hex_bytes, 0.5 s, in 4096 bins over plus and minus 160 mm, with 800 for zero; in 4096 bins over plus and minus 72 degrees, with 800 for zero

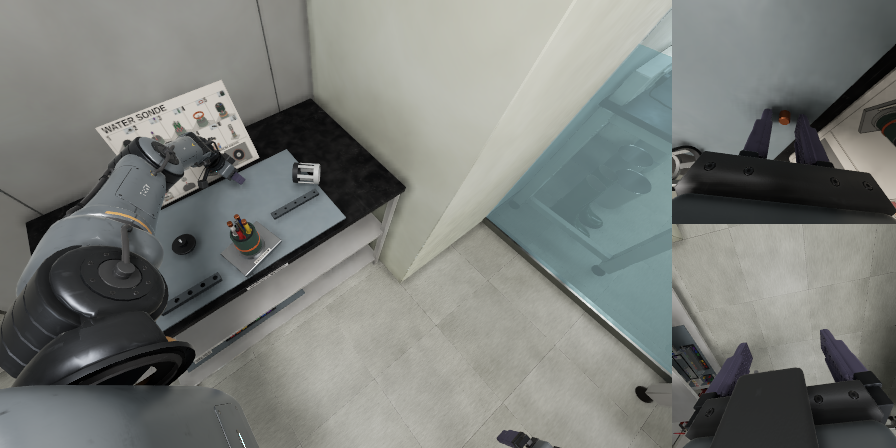R 414 786 -142, 0 100 0, 58 0 -82, 94. L -378 818 690, 23 94 26, -77 1 64, 32. Base. Head 55 59. Camera 1624, 0 86 51, 100 0 0

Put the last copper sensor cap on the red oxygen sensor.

8008008008008008000008027F9814800800800FF2800800800800800
